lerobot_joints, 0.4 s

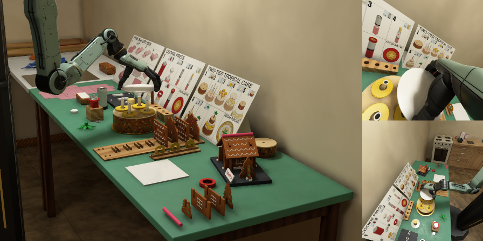R joints -39 -3 120 -32 -93 48, 473 194 195, 3 -1 -100, 95 -30 3, 115, tips 19 -29 139, 27 140 140, 6 141 140, -16 135 140. Torso joints 791. Base. Camera 53 -2196 855, 23 92 -32, 97 -25 0
{"j1.pos": -39.3, "j2.pos": -2.6, "j3.pos": 120.0, "j4.pos": -31.7, "j5.pos": -93.3, "j6.pos": 47.8, "grip.pos": 100, "thumb_x.pos": 18.7, "thumb_y.pos": -28.9, "thumb_z.pos": 139.0, "index_x.pos": 27.4, "index_y.pos": 139.8, "index_z.pos": 140.1, "middle_x.pos": 5.7, "middle_y.pos": 141.0, "middle_z.pos": 140.0, "ring_x.pos": -16.1, "ring_y.pos": 135.1, "ring_z.pos": 140.3, "t1.pos": 791.1, "forward.pos": 0.0, "left.pos": 0.0, "turn_left.pos": 0.0}

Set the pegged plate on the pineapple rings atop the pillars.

{"j1.pos": -46.1, "j2.pos": 1.1, "j3.pos": 116.1, "j4.pos": -33.3, "j5.pos": -96.5, "j6.pos": 52.4, "grip.pos": 100, "thumb_x.pos": 17.7, "thumb_y.pos": -26.9, "thumb_z.pos": 139.0, "index_x.pos": 27.3, "index_y.pos": 133.8, "index_z.pos": 142.1, "middle_x.pos": 6.0, "middle_y.pos": 135.9, "middle_z.pos": 141.3, "ring_x.pos": -15.9, "ring_y.pos": 132.1, "ring_z.pos": 141.2, "t1.pos": 791.1, "forward.pos": 0.0, "left.pos": 0.0, "turn_left.pos": 0.0}
